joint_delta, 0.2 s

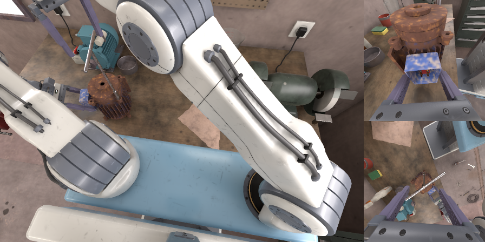R joints -61 51 31 0 98 0, 552 292 420, 1 1 -100, -87 49 0, 80. L joints 63 75 75 34 78 21, 563 438 88, 23 -77 -60, -96 -28 0, 62. Torso joints 904. Camera 222 -9 726, 43 8 -90, 16 -99 -1

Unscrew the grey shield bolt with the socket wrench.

R501500500502500875500 L498501495494506500489
